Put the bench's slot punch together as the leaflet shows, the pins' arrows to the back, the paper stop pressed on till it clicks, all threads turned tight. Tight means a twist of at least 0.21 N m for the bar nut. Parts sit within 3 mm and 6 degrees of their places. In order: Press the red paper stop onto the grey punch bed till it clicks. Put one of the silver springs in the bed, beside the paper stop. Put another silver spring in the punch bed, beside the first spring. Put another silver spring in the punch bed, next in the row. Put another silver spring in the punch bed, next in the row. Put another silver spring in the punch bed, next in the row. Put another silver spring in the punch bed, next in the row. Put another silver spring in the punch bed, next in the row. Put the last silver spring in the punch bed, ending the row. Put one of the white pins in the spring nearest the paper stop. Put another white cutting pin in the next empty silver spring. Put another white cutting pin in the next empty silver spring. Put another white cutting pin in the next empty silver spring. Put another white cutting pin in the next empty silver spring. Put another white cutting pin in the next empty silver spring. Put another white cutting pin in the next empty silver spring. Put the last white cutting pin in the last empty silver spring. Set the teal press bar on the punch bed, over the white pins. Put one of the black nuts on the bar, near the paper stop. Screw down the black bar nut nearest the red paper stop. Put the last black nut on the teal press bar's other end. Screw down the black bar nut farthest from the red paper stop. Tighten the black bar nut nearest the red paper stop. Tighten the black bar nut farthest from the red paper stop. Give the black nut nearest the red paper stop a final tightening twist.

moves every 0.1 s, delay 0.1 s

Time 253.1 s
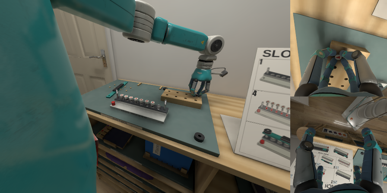C528 R588488239500600500443500582126t500427623i572500623m500572623r428500623e593420169 L563555361499600500557500418014t500513623i516500623m500486623r484500623e495485347 E555528

Li496500500r505500500
L500500500499500500500t500498499i498500499m500504498r502500499
Lt500493497i494500496m500509496r506500496
Lt500492497i491500495m500511495r509500495
Lt500493497
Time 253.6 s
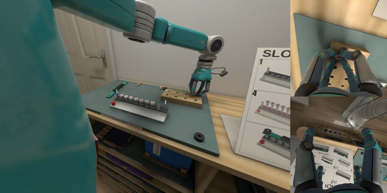C528 R588488239500600500443500582126t500427623i572500623m500572623r428500623e593420169 L563555361499600499557500418012t500512623i513500622m500487623r488500622e495485347 E555528

L499495499m500510495
L499487499
L499473499
L497460497
L487461492500502500500
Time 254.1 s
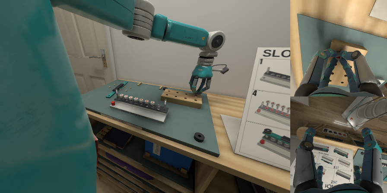C528 R588488239500600500443500582126t500427623i572500623m500572623r428500623e593420169 L563547361499600499557500418011t500512623i513500622m500488623r488500622e493479349 E555528

L470478483500504500500
L458492477500505500500
L454498475500506500500e456490517
L454499474500507500500
L454499473500508501500
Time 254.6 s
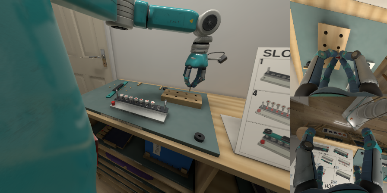C528 R588487239500600500443500582126t500427623i572500623m500572623r428500623e593420169 L545538351500600500549500413011t500512623i513500622m500488623r488500622e472472358 E555528

L454498474500508501500
L454499474499507500500
L455499474499507500500
L457499475500506500500
L465503480500504500500m500510495r507499497
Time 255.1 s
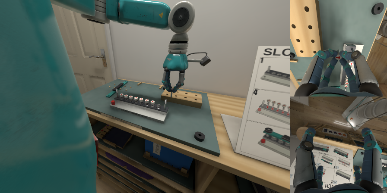C528 R588487239500600500443500582126t500427623i572500623m500572623r428500623e593420169 L521538337500600500537500407011t500512623i513500622m500488623r488500622e453468360 E555528

L476509487
L488510494500501501500
L496505497
hold
L499499499
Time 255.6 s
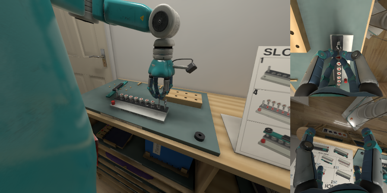C528 R588487239500600500443500582126t500427623i572500623m500572623r428500623e593420168 L512541332499600501534501406011t500512623i513500622m500488623r488500623e449469360 E555528

Lt500493496i493499497r507499496
L499502500
L499508500500502500500
L499511499
L499510500
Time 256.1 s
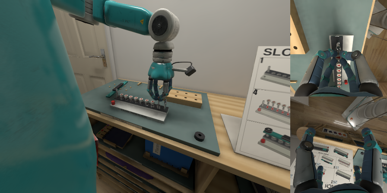C528 R588487239500600500443500582126t500427623i572500623m500572623r428500623e593420169 L512545332499600500532501405011t500512623i513500622m500488623r488500622e449471360 E555528

L499508500i493499496r506499497
L500506500
L500504500
L499505499i493499497r506499497
L499506499
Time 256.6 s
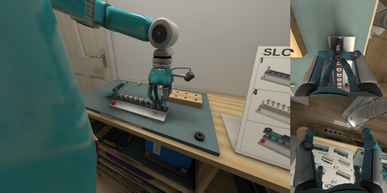C528 R588487239500600500443500582126t500427623i572500623m500572623r428500623e593420169 L512548332499600501532501405011t500512622i513500622m500488623r488500622e450473360 E555528

hold
hold
Li493499497m500511495r506499498
Li493499497r506499498
Lt500496498i496499498m500506497r503499498
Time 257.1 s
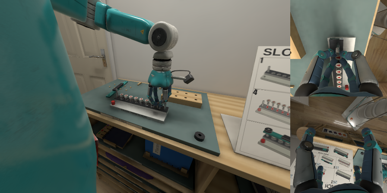C528 R588487239500600500443500582126t500427623i572500623m500572623r428500623e593420169 L512549332499600501532501405011t500512622i513500622m500488623r488500623e450473360 E555528

Lt500501500i500500499m500500499r500500499
Lt500502500i502500500m500499500r499500500
Lt500503500i503500500m500497500r497500500
Lt500503500i504500500m500496500r496500500
Lt500508500i508500500m500491500r492500500
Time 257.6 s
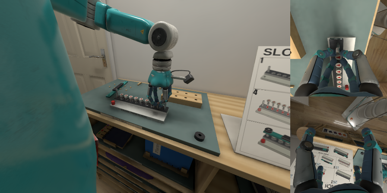C528 R588487239500600500443500582126t500427623i572500623m500572623r428500623e593420169 L512549332499600500532501405017t500515623i516500622m500485623r485500622e450473360 E555528

Lt500514500i513500500m500486500r486500500
Li512500501r488500501
Lr491500501
Lm500496500
hold
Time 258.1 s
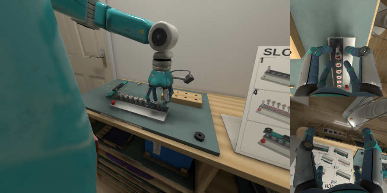C528 R588487239500600500443500582126t500427623i572500623m500572623r428500623e593420169 L512549332499600501532501405045t500529623i529500623m500471623r471500623e450473360 E555528

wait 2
L499498500
L497493502
L493485506
L484483516e477482498
L473488529500498500500e465478495
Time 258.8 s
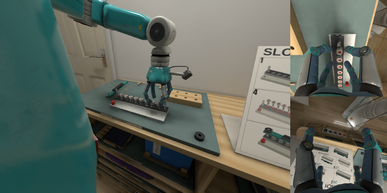C528 R588487239500600500443500582126t500427623i572500623m500572623r428500623e593420169 L510546334499600501532501405045t500529623i529500623m500471623r471500623e448471360 E555528

L465494538499497500500
L463498540499496500500
L463499541500495500500
L463499541500495500500
L462498541500495500500
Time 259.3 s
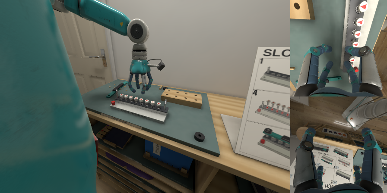C528 R588487239500600500443500582126t500427623i572500623m500572623r428500623e593420169 L490544357499600500540500408045t500529623i529500623m500471623r471500623e424460354 E555528

L463498541500495500500
L463499541500495500500
L462499541500495500500
L463499540500495500500
L463499540500496500500
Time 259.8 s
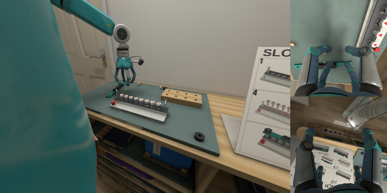C528 R588487239500600500443500582126t500427623i572500623m500572623r428500623e593420169 L470544379500600499548499412045t500529623i529500623m500471623r471500623e415455348 E555528

L464502539500496500500
L466506538500497500500
L474513529500498501500
L486522515
L495520504
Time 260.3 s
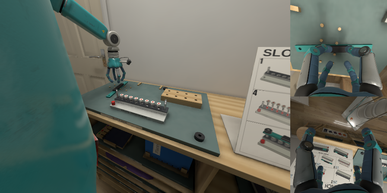C528 R588487239500600500443500582126t500427623i572500623m500572623r428500623e593420169 L455550396499600498552499415045t500529623i529500623m500471623r471500623e416458350 E555528

L499509500
hold
L500499499
hold
hold
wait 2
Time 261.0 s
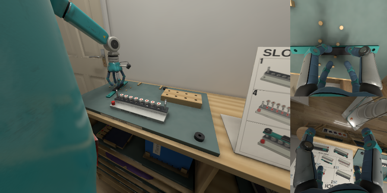C528 R588487239500600500443500582126t500427623i572500623m500572623r428500623e593420169 L455553396499600499552499415045t500529623i529500623m500471623r471500623e416459350 E555528

L501499500
hold
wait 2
L499506499
L499513499
L499515499501500499500
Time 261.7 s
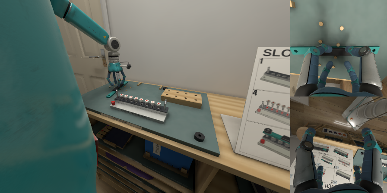C528 R588487239500600500443500582126t500427623i572500623m500572623r428500623e593420169 L455555396499600499552499415045t500529623i529500623m500471623r471500623e417461351 E555528

L499511499
L500506499e504500502
hold
hold
hold
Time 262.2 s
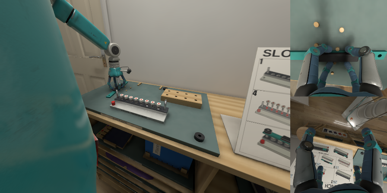C528 R588488239500600500443500582126t500427623i572500623m500572623r428500623e593420169 L455559396500600500552500415045t500529623i529500623m500471623r471500623e418462352 E555528

hold
hold
L499498500
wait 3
Lt500493500i492500500m500508500r505500500
Lt500490500i490500500m500510500
Lt500493500i495500500m500505500r505500500
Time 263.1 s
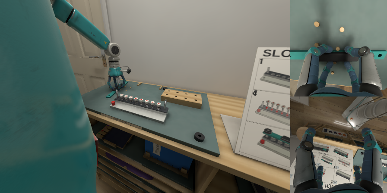C528 R588488239500600500443500582126t500427623i572500623m500572623r428500623e593420169 L455559396500600500552500415036t500525623i525500623m500475623r474500623e418462352 E555528

Lt500502500i499500500m500500499r505500500
Lt500496498i492500497m500508497r507500498
Lt500486494i479500491m500521491r518500492
Lt500478489i469500483m500531484r528500484
Lt500477488i468500480m500532481r530500482
L499493500i469500481
L499484500t500479489
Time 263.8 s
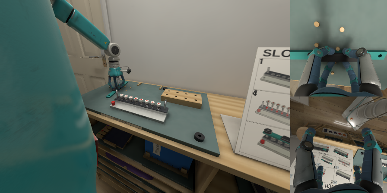C528 R588488239500600500443500582126t500427623i572500623m500572623r428500623e593420169 L455559396500600500552500415031t500521622i522500623m500477623r477500622e418461351 E555528

L500471500
L500458499m500531482
L501451497500497500500
L503451493500494500500
L511463484500488500500
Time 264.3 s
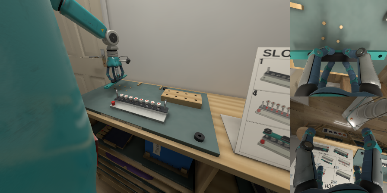C528 R588488239500600500443500582126t500427623i572500623m500572623r428500623e593420169 L455541395500600500555500416031t500521622i522500623m500477623r477500622e413452346 E555528

L520482471499481500500
L527494462499475500500
L529498459500472500500
L529499458500469500500
L529499458500467499500
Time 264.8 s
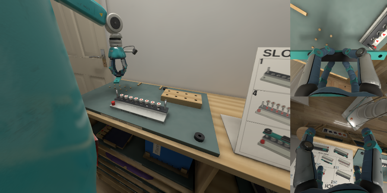C528 R588488239500600500443500582126t500427623i572500623m500572623r428500623e593420169 L468534378499600500584500445031t500521622i522500623m500477623r477500622e412450345 E555528

L529498459500466499500
L529498459499466499500
L529499458499467500500
L529499458499469500500
L529498459500472499500
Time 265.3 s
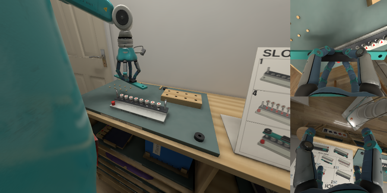C528 R588488239500600500443500582126t500427623i572500623m500572623r428500623e593420169 L484534355500600499600500503031t500521622i522500623m500477623r477500622e418454350 E555528

L528499461500477500500e526512515
L522505469500483500500
L513514481500491500500
L504515492499496500500
hold
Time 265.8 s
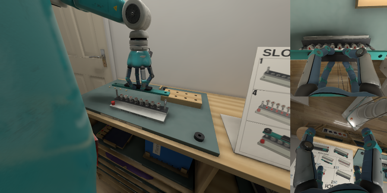C528 R588487239500600500443500582126t500427623i572500623m500572623r428500623e593420169 L495538340500600500594500533031t500521622i522500623m500477623r477500622e428461356 E555528

L499500500
hold
hold
L499500500501500501500
L500501500501500502500
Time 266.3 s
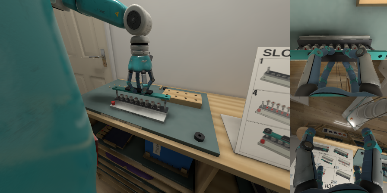C528 R588487239500600500443500582126t500427623i572500623m500572623r428500623e593420169 L495539340500600500594500534031t500521622i522500623m500477623r477500622e429461356 E555528

L500502500
L500502500
L499503500
L499503500
hold
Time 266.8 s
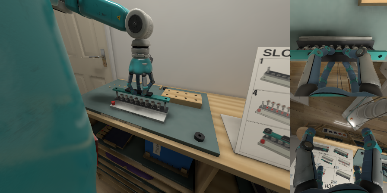C528 R588487239500600500443500582126t500427623i572500623m500572623r428500623e593420169 L495542340498600500594501534031t500521622i522500623m500477623r477500622e430462356 E555528

L500499499
hold
hold
L499502499500499501500i469500480m501531482
L499505499499499501500m501531482
L500506500m501531482
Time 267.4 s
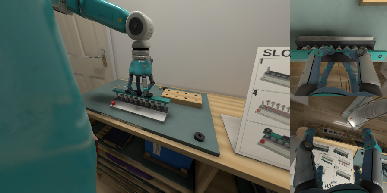C528 R588487239500600500443500582126t500427623i572500623m500572623r428500623e593420169 L495543340498600499594502535031t500521622i522500623m500477623r477500622e431463357 E555528

L500504500m501531482
L500502499m501531482
Lm501531482
L500499500m501531482
Lm501531482
L498498500m502531482
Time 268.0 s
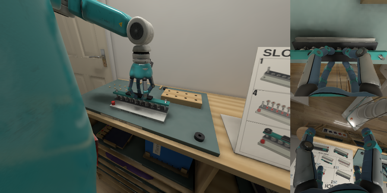C528 R588487239500600500443500582126t500427623i572500623m500572623r428500623e593420169 L495545340498600499594503535031t500521622i522500623m500477623r477500622e431465357 E555528

L497498500m502531482
L498499499m502531482
L500499498m502531482
L500500499m502531482
L500500500m502531482
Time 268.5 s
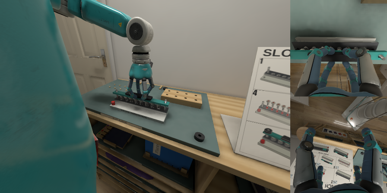C528 R588487239500600500443500582126t500427623i572500623m500572623r428500623e593420169 L495546340498600499594503534031t500521622i522500623m500477623r477500622e431465357 E555528

L500500500i469499480m502531482
Li469499480m502531482r529499483
Li469499480m502531482r529499483
Li469499480m502531482r529499483
Lt500484492i475499486m502524488r523499488
Lt500495498i491500497m501509497r508500497
Lt500501500i501500500m500499500r499500500
Lt500502500i502500500m500498500r498500500
Lt500503500i503500500m500497500r497500500
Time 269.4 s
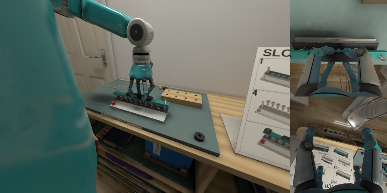C528 R588487239500600500443500582126t500427623i572500623m500572623r428500623e593420169 L495546340498600499594503535036t500524623i524500623m500475623r475500623e431465357 E555528

hold
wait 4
L499497500
L501487502
L505478507500499500500
L514480522500491500500
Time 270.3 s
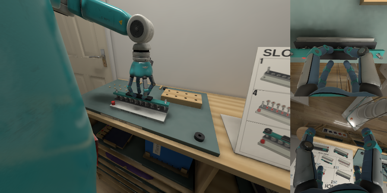C528 R588487239500600500443500582126t500427623i572500623m500572623r428500623e593420169 L495543341498600499594503535039t500526623i526500623m500473623r473500623e431464357 E555528

L523488536500481500500t500501500i502500500
L529494544500473500500m500499500
L530498545500469500500r499500500
L530498545501465499500t500501500
L529498544501463499500e529507504
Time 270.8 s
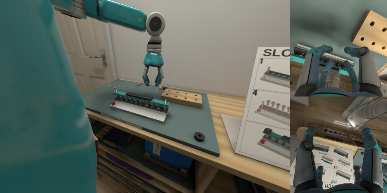C528 R588487239500600500443500582126t500427623i572500623m500572623r428500623e593420169 L511539364498600498565503576041t500527623i527500623m500472623r473500623e442467359 E555528

L529499545501462500500
L529499545501463500500
L529499546501465499500
L528503544501469499500
L523515536502478499500
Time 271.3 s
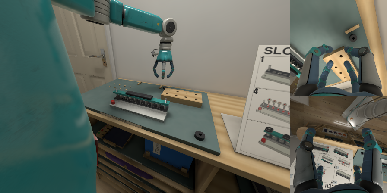C528 R588486239500600500443500582126t500427623i572500623m500572623r428500623e593420168 L527538388499600498505502600042t500527623i528500623m500472623r472500623e462472360 E555528

L517528526502486500500
L509532514501493500500
L502528505
L499516501
hold
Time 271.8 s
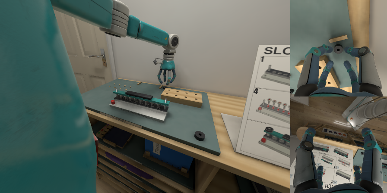C528 R588486239500600500443500582126t500427623i572500623m500572623r428500623e593420168 L531552396500600499491501600042t500527623i528500623m500472623r472500623e473481357 E555528

hold
hold
Lt500499501i511500500m500501500r490500501
Li520500502r479500502
Lt500499500i521500502r479500502
Li521500500r479500500
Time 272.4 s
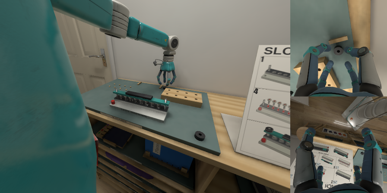C528 R588486239500600500443500582126t500427623i572500623m500572623r428500623e593420168 L531552396500600499492501600040t500527624i540500625m500473623r460500625e473481357 E555528

Li521500498r479500498
Li521500496r479500496
Li521500494r479500494
Li521500492r479500492
Li520500491r480500491
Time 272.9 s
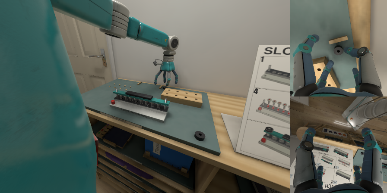C528 R588486239500600500443500582126t500427623i572500623m500572623r428500623e593420168 L531552396500600499492501600040t500526623i567500622m500473623r433500622e473481357 E555528

Li516500492r485500492
Li512500493r489500494
Li509500495r492500496
Li507500496r494500497
Li506500496r494500496
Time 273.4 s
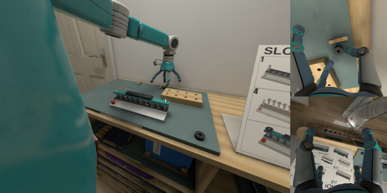C528 R588486239500600500443500582126t500427623i572500623m500572623r428500623e593420168 L531552396500600499492501600040t500526623i592500611m500473623r409500611e473481357 E555528

Li505500496r494500495
Li504500497r495500496
hold
L499499499r498500499
L499506499r498500499
L499513500r498500499
L500515500r499500499
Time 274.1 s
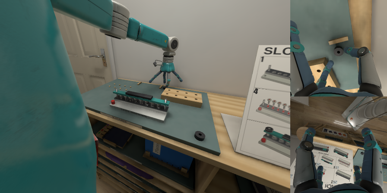C528 R588486239500600500443500582126t500427623i572500623m500572623r428500623e593420168 L531555396500600499492501600040t500526623i598500606m500473623r402500607e473481357 E555528

L499513500r498500498
L499508499r498500498
Lr498500498
hold
Lr498500498
Lt500496501m500502501
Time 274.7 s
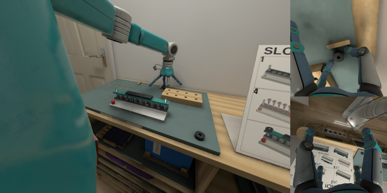C528 R588486239500600500443500582126t500427623i572500623m500572623r428500623e593420168 L531560396500600499492501600040t500526623i598500606m500473623r400500605e475485356 E555528

Lt500497501
Lt500497501r499500498
Lt500495500m500502501
Lt500495500m500503500r498500498
Lt500495499m500503500r498500498
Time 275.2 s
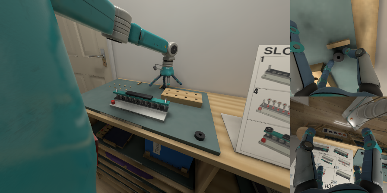C528 R588486239500600500443500582126t500427623i572500623m500572623r428500623e593420168 L531560396500600499492501600031t500520624i598500606m500476625r401500605e475485356 E555528

Lt500497499m500504499r498500498
Lm500504499r498500498
Lm500504499r499500499
Lt500498500
Lt500497500m500504500
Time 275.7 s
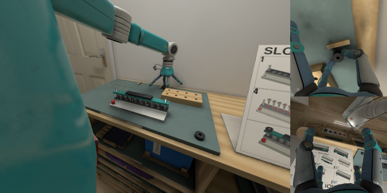C528 R588486239500600500443500582126t500427623i572500623m500572623r428500623e593420168 L531559396500600499492501600026t500518623i598500606m500479624r398500603e475485356 E555528

Lt500496500
Lt500495499m500504499
L499497499t500495498m500506498
L499486499t500496497
L500471500
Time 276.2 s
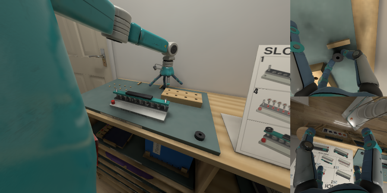C528 R588486239500600500443500582126t500427623i572500623m500572623r428500623e593420168 L531558396500600499492501600024t500516624i598500606m500479625r398500603e474483356 E555528

L500455499
L498448498
L490449493500499500500
L480459487500498500500
L467475479500496500500
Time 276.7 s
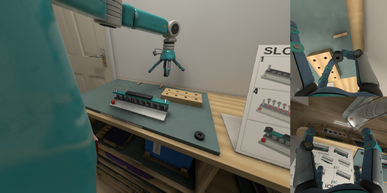C528 R588486239500600500443500582126t500427623i572500623m500572623r428500623e593420168 L528534393500600500490500600024t500516623i598500606m500479625r398500603e464470359 E555528

L457490473500495500500
L453498470499495500500
L452499469499495500500
L453499469499494500500
L453499469499494500500
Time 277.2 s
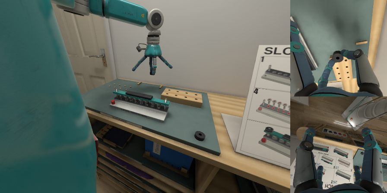C528 R588486239500600500443500582126t500427623i572500623m500572623r428500623e593420168 L504531378500600500481500598024t500516623i598500606m500479625r398500603e436462358 E555528

L453500469499494500500
L453500470499494501500
L452499470500494501500
L454499470500495500500
L455501470499495500500
